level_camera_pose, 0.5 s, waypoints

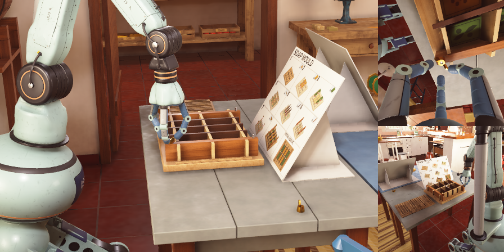R -69 524 1521, 1 100 0, 77 -1 -64, 32, tips 0 -26 147, 13 18 144, -22 12 147. Base. Camera 622, -1 31 95, 100 3 0
R483631630501600500577499436032t500500500i500500500m500500500 B500500500

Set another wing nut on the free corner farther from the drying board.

R483630630501600500577499436034t500500499i509494503
